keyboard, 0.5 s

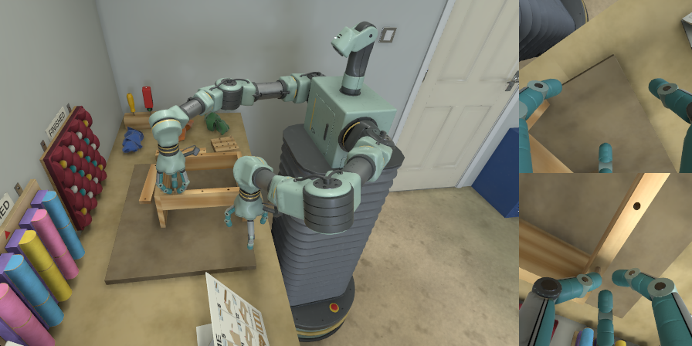R -242 682 748, -1 100 0, 16 0 -99, 16, tips 0 -14 144, 15 9 147, -15 8 147. L 7 736 628, 0 100 0, 16 0 -99, 108, tips 0 62 147, 53 -32 147, -54 -31 147. Base. Camera 900, 4 63 78, 100 -6 0

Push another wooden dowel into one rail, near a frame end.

R> d2 f23 w5 z5 thumb 0 -4 3
